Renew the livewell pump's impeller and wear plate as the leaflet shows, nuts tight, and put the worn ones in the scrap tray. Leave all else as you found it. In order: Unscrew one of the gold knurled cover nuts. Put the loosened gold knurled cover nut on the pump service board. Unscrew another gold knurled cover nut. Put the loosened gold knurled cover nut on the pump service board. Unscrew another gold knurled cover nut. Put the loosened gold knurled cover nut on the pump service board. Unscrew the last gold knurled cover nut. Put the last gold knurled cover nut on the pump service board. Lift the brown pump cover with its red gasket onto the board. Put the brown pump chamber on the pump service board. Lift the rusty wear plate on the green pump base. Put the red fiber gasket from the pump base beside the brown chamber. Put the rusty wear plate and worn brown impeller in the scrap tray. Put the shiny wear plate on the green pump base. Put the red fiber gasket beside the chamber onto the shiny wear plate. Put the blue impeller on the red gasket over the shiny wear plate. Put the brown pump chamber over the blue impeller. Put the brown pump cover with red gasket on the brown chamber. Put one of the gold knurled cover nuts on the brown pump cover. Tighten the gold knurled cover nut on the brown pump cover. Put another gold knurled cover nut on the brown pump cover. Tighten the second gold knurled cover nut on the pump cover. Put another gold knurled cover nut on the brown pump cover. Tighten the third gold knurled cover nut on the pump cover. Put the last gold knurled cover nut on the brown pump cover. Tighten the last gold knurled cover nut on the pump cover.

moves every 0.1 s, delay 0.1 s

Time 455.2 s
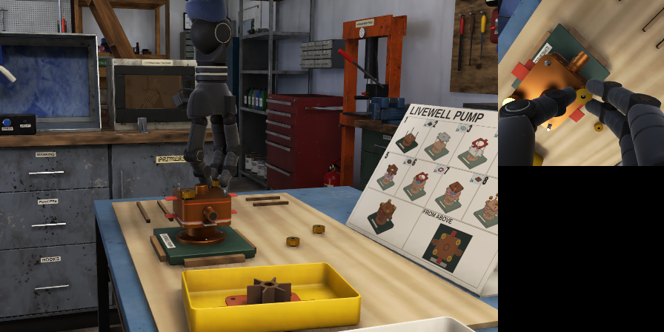C509 R482550518500600500552500585012t500482676i515516677m485517678e529430426

R499499500500480500500t500499500i500501500m500501500
R499499500500462500500t500498500i500503500m500503500e497492499
R499499500500454500500t500496500i500504500m500504500
R499499500500453500500t500494500i500506500m500507500e496490500
R500499500500453500500
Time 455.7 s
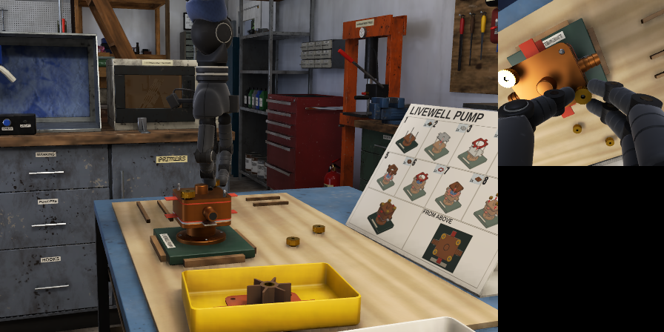C509 R482550518500600500499500600019t500478677i515519678m485520678e527425426

R500499500500453500500
R500499501500453500500m500501500e495490501
R500499501500453499500i500501501
R499499501500452499500
R499499501500452500500i500501500e495490501
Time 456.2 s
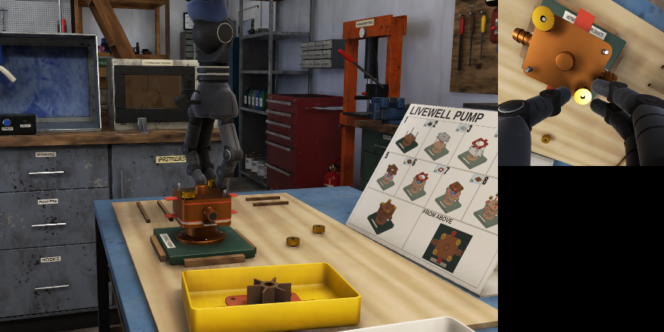C509 R483550518500600500421500562027t500475677i515524678m485525678e524420427

R500499501500453500500
R499499501500453500500
R499499501500453500500e494490502
R499498501500453500500
R498498501500453500500
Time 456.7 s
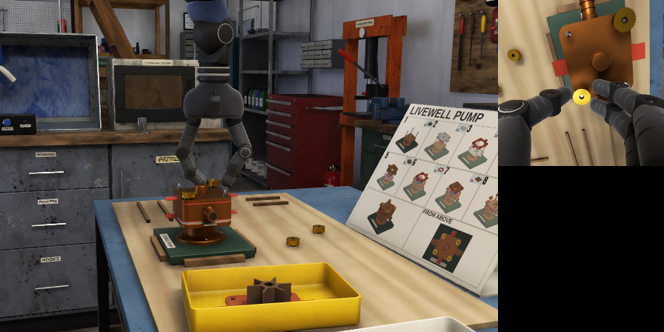C509 R483550518500600500403500477027t500475677i515524678m485525679e520413428

R498499501500453500500e492489504
R499499502500452499500
R499499500500451499500
R499499500500450500500e493489502
R499499500500451500500
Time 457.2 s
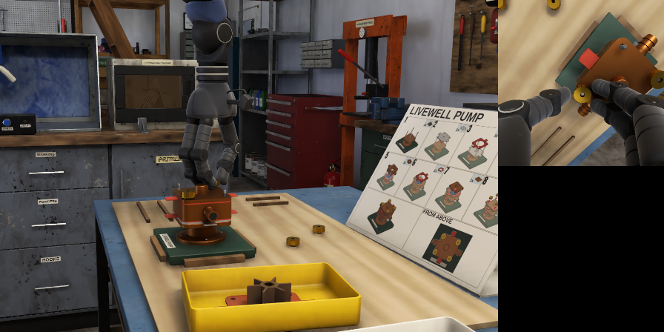C509 R483550519500600500459500409027t500475677i515524678m485524678e516406431

R497499501500450500500e491488505
R497499501500450500500
R498499501500450500500
R498499500500451500500m500501500e490489504
R498498500500451500500
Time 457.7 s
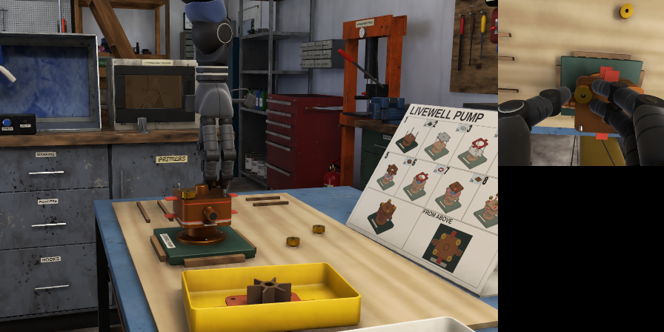C509 R482550519500600500550500413027t500475677i515524678m485524678e510399433

R497498500500450500500e489488505
R498499500500450500500
R498499499500450500500e489489505
R498499499500451500500
R499498500500451500500
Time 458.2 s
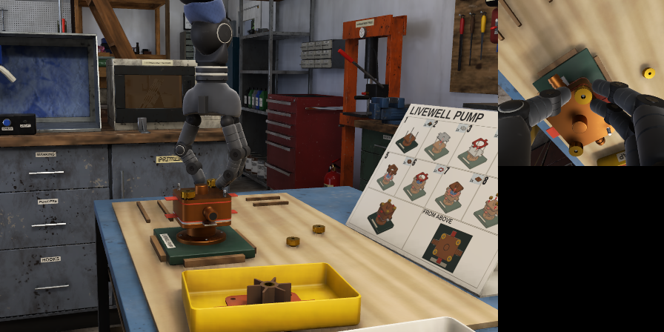C509 R482550518500600500599500489027t500475677i515524678m485524678e503392436

R499499500500451500500e488489506
R499499500500462500500
R498498500500481500500
hold
R499499500
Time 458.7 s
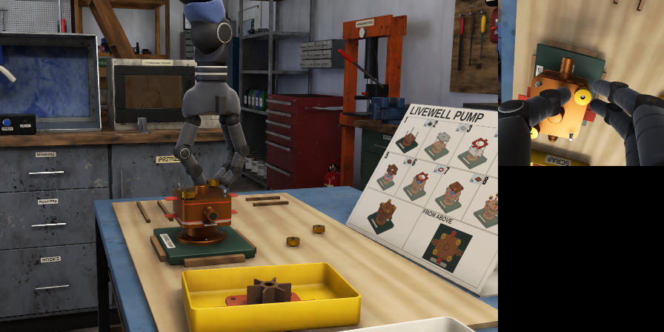C509 R482550518500600500587500550027t500475677i515524678m485524678e499388437

hold
hold
Rt500504500i500497500m500496500
Rt500505500i500496500m500495500
Rt500505500m500495500
